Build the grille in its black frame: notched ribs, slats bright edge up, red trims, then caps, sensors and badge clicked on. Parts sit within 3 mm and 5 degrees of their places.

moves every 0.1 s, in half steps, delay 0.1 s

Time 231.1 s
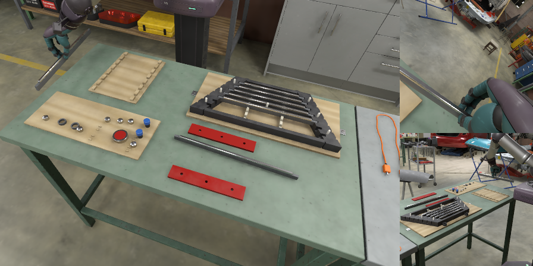C551 R383637447494600504401494512002t515539624i524556625m507557625r490541557l480537557e482536479

R618496477500450498500
R618500477500450498500
R618500479500450498500
R618500479500452498500
R618498479498452498500
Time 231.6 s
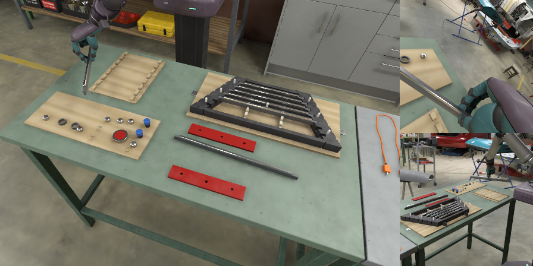C551 R408636442494600502403495477002t515539624i524556625m508557625r490541557l480537557e495528488

R618500479498450498500
R616500480500450500500
R616500480500450500500
R616498478500450500500
R616498480500452498500
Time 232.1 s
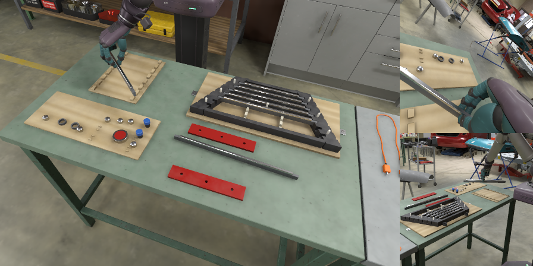C551 R432636438494600499417495444002t515539624i524556625m508557625r490541557l480537557e503522498

R616498480498450500500
R616500480498450500500
R618500479498450500500
R616500480500452500500
R613504480500452500500
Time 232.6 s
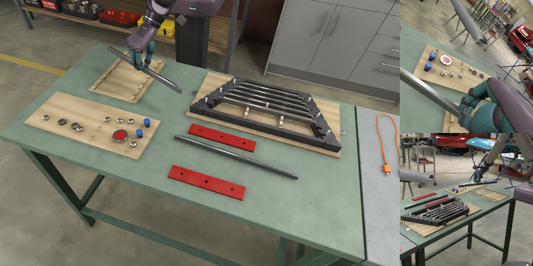C551 R457636433494600497442494419002t515539624i524556625m508557625r490541557l480537557e508519505

R607508481500456500500
R587516485498464500500
R565520489498472500500
R538516496
R516508498500492500500
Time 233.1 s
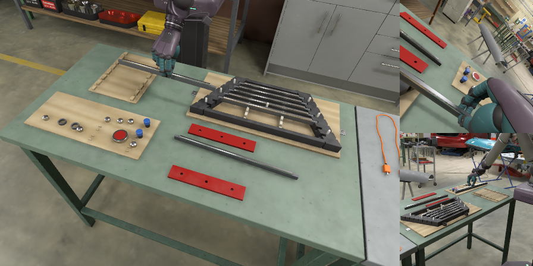C551 R476639429495600495466493406002t515539624i524556625m508557625r490541557l480537557e511520506

hold
hold
hold
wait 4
B500502500
B500509500
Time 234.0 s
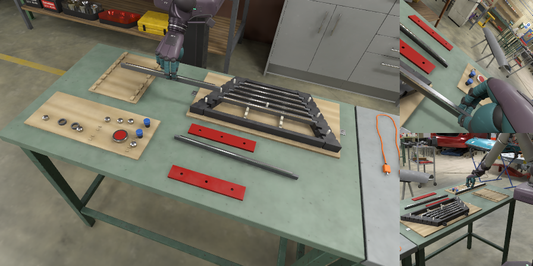C551 R477640429495600495468493406002t515539624i524556625m508557625r490541557l480537557e511520505

B500519500
R502498502 B500529500
B500538500
B500546500
B500553500
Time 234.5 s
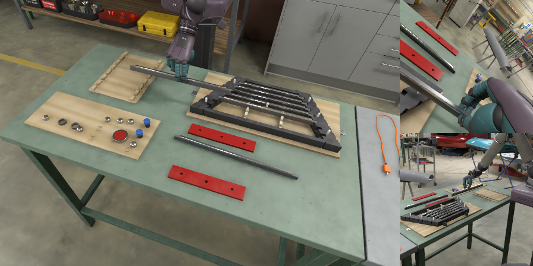C551 R490640424495600495468493406002t515539624i524556625m508557625r490541557l480537557e528520500

B500558500
B500561500
B500563500
B500563500
B501562500
